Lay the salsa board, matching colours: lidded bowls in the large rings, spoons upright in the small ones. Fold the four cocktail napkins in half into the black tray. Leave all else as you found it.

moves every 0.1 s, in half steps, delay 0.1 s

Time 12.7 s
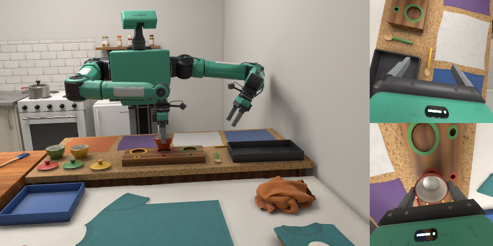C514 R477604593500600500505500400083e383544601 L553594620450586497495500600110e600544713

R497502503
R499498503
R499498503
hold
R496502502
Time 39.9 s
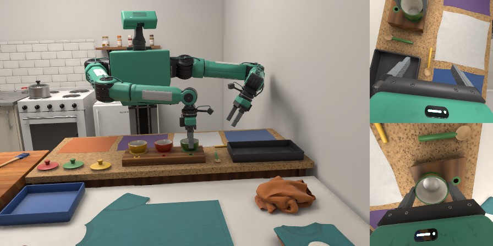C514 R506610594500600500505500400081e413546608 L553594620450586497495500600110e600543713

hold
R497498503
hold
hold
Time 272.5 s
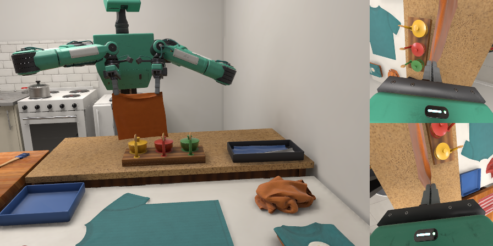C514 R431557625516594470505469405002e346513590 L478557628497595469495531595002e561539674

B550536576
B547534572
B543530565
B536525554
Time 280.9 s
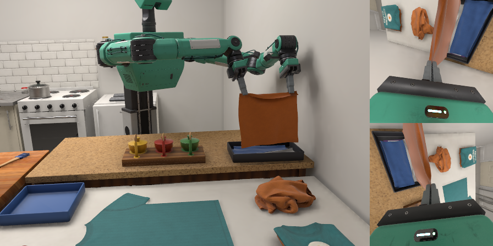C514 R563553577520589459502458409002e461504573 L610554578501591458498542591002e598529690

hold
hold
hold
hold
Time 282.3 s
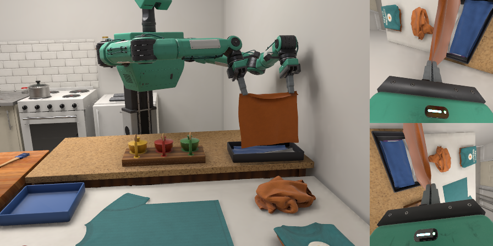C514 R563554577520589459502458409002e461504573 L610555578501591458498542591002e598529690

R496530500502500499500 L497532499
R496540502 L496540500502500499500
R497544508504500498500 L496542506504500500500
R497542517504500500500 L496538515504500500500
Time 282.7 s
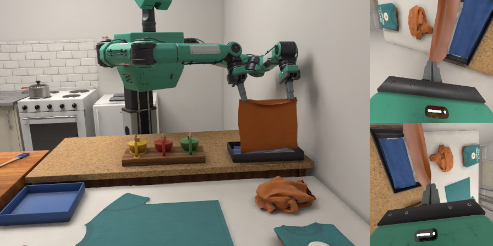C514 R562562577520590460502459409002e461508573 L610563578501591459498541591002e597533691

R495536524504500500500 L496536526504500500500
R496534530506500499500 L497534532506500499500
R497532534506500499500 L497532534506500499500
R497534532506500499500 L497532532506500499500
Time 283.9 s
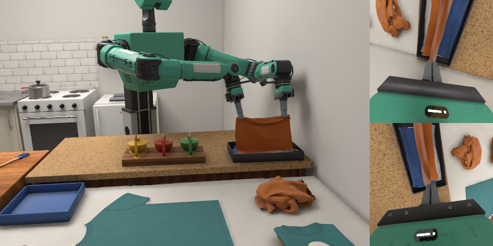C514 R562584597520594473502472404002e464523577 L609585598500596472498528596002e600541705

R495534533507500501500 L495532533509500500500
R497534532507500501500 L497532532508500499500
R498534529506500499500 L496534530506500499500
R497532523506500499500 L495532524506500499500
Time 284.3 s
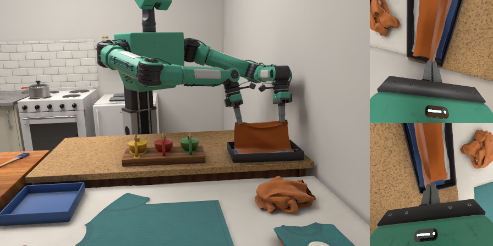C514 R562591603519596478502477403002e466528578 L609592604500597477498523597002e600544710

R496524500 L497522499
R496516471 L499516472500500500500
R498512455497502499500 L498512455
R498514455 L498512455496500500500
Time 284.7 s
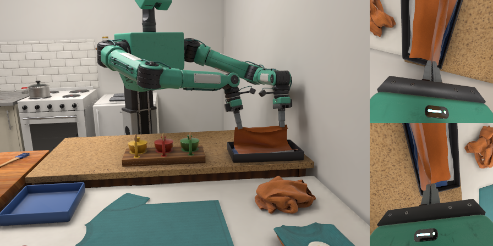C514 R562596599519596479502478402002e464530578 L609597600500598478498522598002e598545705

R498518461495500498500 L497516460493500499500e489502465
R497522464493500499500 L498522466493500499500e487506471
R496526467491500500500 L499526468493500499500
R497530469491500500500 L497530469493500499500
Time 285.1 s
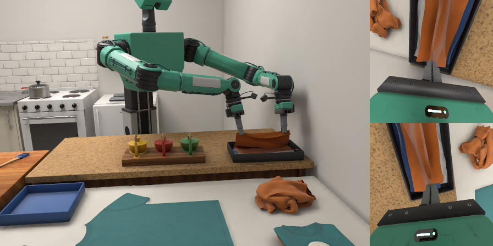C514 R562601592519595475501474404002e463531578 L609602592500597474498526596002e596547699

R497532473493500499500 L498532475493500499500
R497530479496500500500 L497530479493500499500
R498522486496500500500 L499522487
R499514492 L499514492497500499500
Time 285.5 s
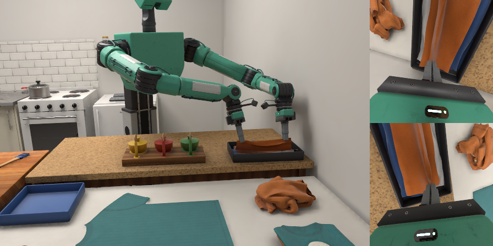C514 R562607587519594471501470405002e463534578 L610608588501595470498530595002e593550696

R497506497497500499500 L496506495
hold
hold
hold
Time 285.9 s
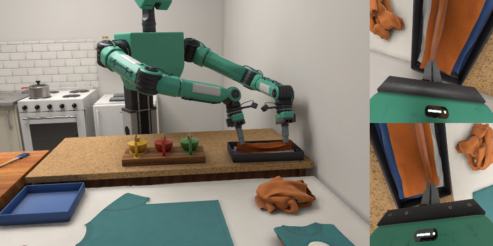C514 R562608586520593470501469405002e463535579 L609609587501595469498531595002e593551696

L499498503498500501500
hold
hold
L496496500
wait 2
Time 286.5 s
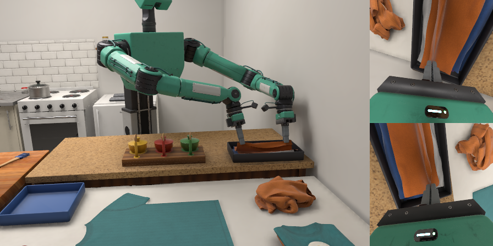C514 R562608586520593470501469405002e463535579 L609610587500595469498531595002e593551696

hold
R498498496 L498498496499502498500
R499498492496502500500 L499498492497502499500
R498500490494502501500 L498498486493502499500
R497500488491502500500 L497500484491502500500
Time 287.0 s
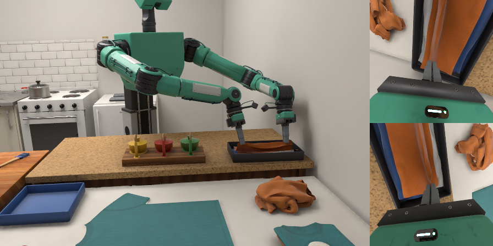C514 R563609585519593468501467406002e464534579 L610610586500595467499533595002e592551695

R496500486491502500500 L498500481491504500500
R498500486491504500500 L498500481493504499500
R499504487 L497502484495504498500
R499508492 L497506488
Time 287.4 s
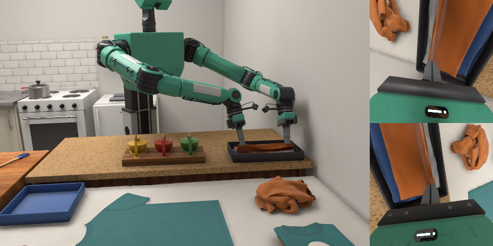C514 R563609582519591462499462408002e465534580 L610610582500593462501538593002e591552694

R497512497502502499500 L498510495502502499500
R497514503506502499500 L497514503506500499500
R497514508511500500500 L498512510511500500500
R497510512513500499500 L496510511513500499500
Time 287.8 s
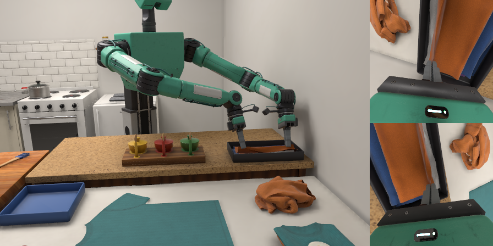C514 R563612582518592465498464407002e464536580 L610613581500593464502536593002e590552691

R498508510511500500500 L497506508511500500500
R497506508506500499500 L497506508506500499500
hold
R497498503502500499500 L498498505502500499500
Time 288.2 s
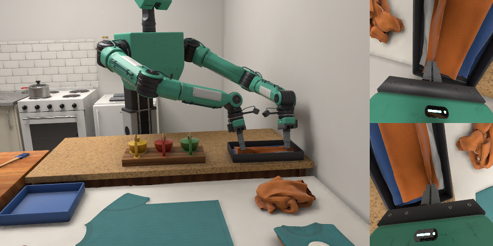C514 R563614584518594471498470404002e464538580 L610615583500596470502530595002e589552690

hold
hold
hold
hold
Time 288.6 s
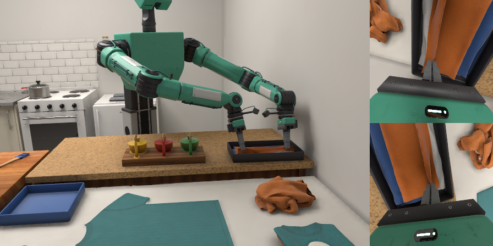C514 R563614584519594471498471404002e464538580 L610615583500596471502529596002e589552690

hold
L496496500
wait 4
R496496502498500501500 L497496503498500501500
R497494503 L498494505
R497490508496500500500 L499492507496500502500
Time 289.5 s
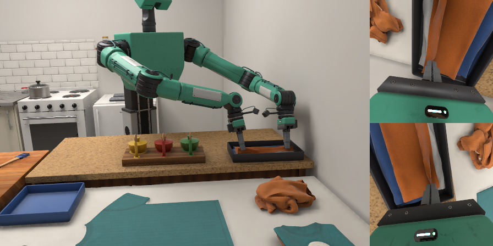C514 R563614584518594471499470404002e464537580 L610615583500596470502530595002e590552690

R495490509 L498490510
R496496511497500499500 L496494511
R497502508 L496500511
R497506508502500499500 L497506508
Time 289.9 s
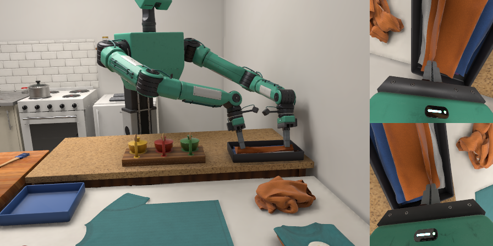C514 R563613586519593469499468405002e464537580 L610614585499595469502531595002e591552693

R498506505 L499508507502500499500
R498506505503500501500 L498506505
R498504505503500501500 L497502503502500499500
hold
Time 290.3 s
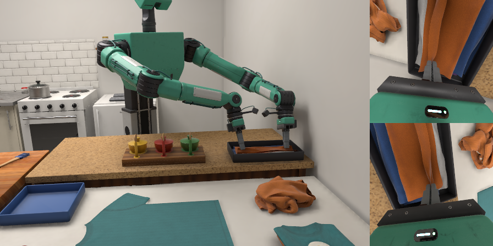C514 R563615587518594470499470405002e465538581 L610616586499595470502530595002e591553693

hold
R496498500
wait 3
R497488503 L497488503502502499500
R496476506502500499500 L496478506e507486495
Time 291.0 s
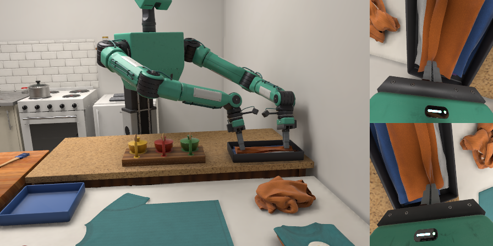C514 R563615587518594471499470404002e465538581 L610616586499596470502530596002e591553693

R497464508 L498464510503500501500
R497458512504500498500 L498458514
R498456516 L497454517504500500500
R499458522504502498500 L497458523
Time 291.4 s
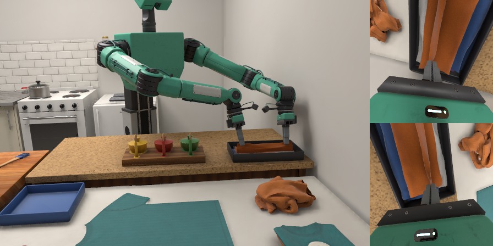C514 R563608589519594472499472404002e464535579 L610609588499596472502528596002e594549696

R498464529506500499500 L497462528506500499500
R497466534506500499500 L497466534506500499500
R498468536504500500500 L498468536506500499500
R499472538504500500500 L497470538506502499500
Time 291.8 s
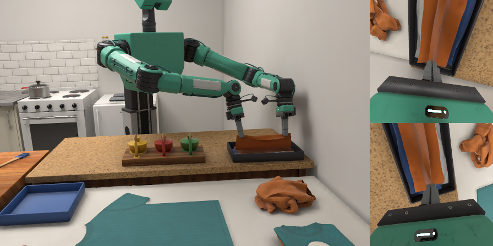C514 R563601595519595476498476403002e465532579 L610601594500597476502524597002e596546700

R498478540506500499500 L499476542
R497484543506500499500 L499482542504500500500
R497490538506502499500 L496492537506500499500
R498496525 L498496525
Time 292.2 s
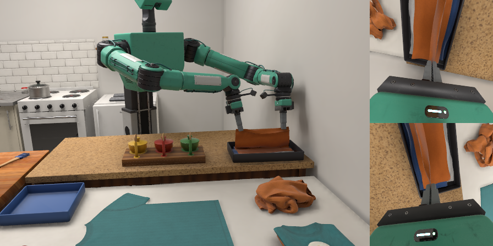C514 R563597603519596479498479402002e466531580 L610597602500598479502521598002e599545707

R496504495 L497502497503500501500
R495508469 L496506471
R496512456498500501500 L494512457498500501500
R496516456 L496516456e485502456
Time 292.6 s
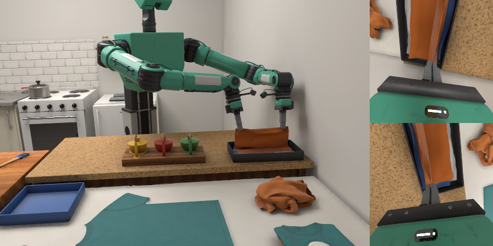C514 R563598601519596480498480402002e465532579 L610599600499598481502519598002e597546702

R496520462497500499500 L497520460497500499500e484502459
R498524466497500499500 L497522464497500499500
R496528467497500499500 L495528469497500499500
R495530469 L496530471497500499500
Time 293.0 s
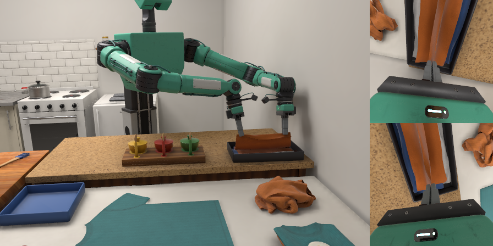C514 R563603593519596479498479402002e463534578 L610604592499598479502521598002e594547695

R495530474 L496530476
R497528479 L497528479
R498522486 L496522486
R496514491 L498514490
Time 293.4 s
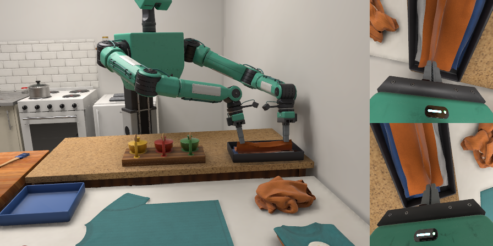C514 R563609588519596478498478402002e463537579 L610610587499598478502522598002e591549690

R497506497 L497506497
L496500500
R498498501498500501500
hold
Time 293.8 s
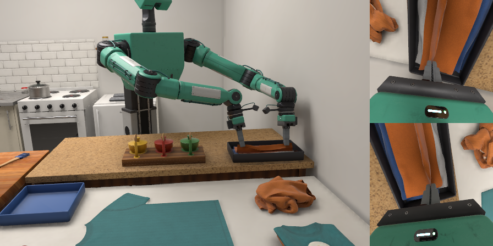C514 R563611587519596478498478402002e463537579 L610612586499598478502522598002e591549689

R497498499500500500500 L497498499
R496500495508500499500 L498500495506500499500
R497500493513498499500 L499500492512500497500
R497500493511500500500 L497498493510500498500
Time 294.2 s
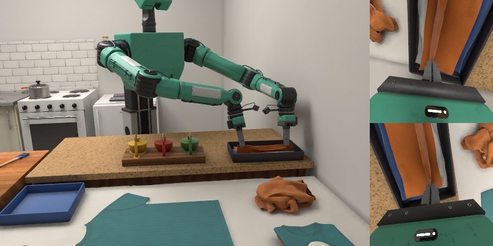C514 R563611586519596481498481402002e462538579 L610612585499598481502519598002e589548686

hold
L499496503
hold
hold
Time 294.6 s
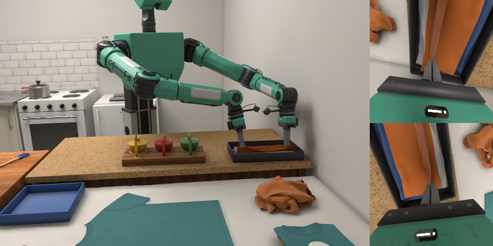C514 R563611586519597484498484401002e462538579 L610612585500599484502516599002e589548684

hold
R496498500500500500540 L496498500502500499540
R496498502500500500540 L496498502500500500540
R498498501500500500540 L496496502500500500540
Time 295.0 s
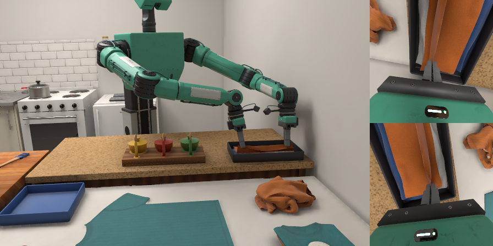C514 R563612586519597484498484401015e462538579 L610613585500599484502516599015e589548684

R498498501500500500529 L499496503500500500529
hold
hold
L496498500
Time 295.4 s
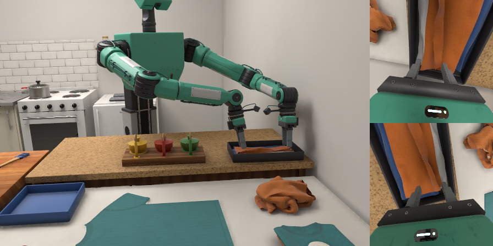C514 R563612586519597484498484401055e462538579 L610612585500599484502516599054e589548684

hold
hold
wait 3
R496482502 L496480502
R495464504 L495462504
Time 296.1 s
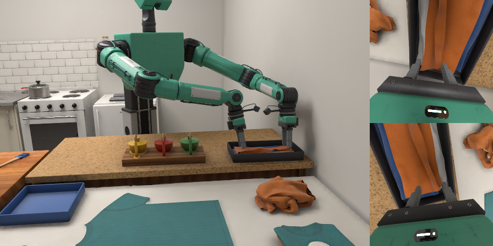C514 R563611586519597484498484401055e462538578 L610612585500599484502516599054e589548684

R494446511502498499500 L495446513502498499500
R494442520504496500500 L493440525504496500500
R496442526506496499500 L496442535506496499500e520474520
R496452530506496499500 L495452537506496499500
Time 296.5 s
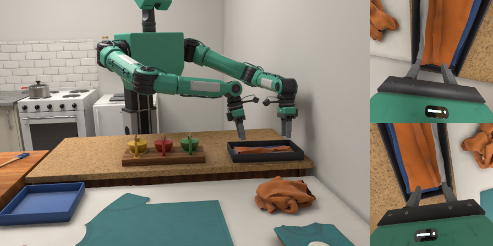C514 R562600589519597487500486401055e461533576 L609600589500599487500513599054e593544689

R496464526506498499500 L497464532504496500500
R495474519504498500500 L495474524504498500500
L497484512
R497494503
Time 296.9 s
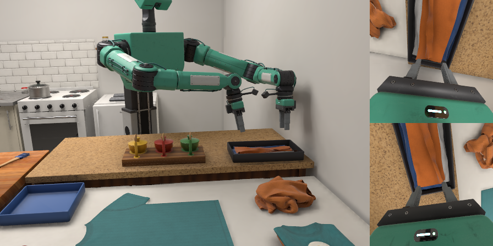C514 R562594593520598490502489401055e461531575 L609595594501599489499511599054e595541692

hold
hold
L495510498497498499492
L495524493496498500500
L493540490493500499492
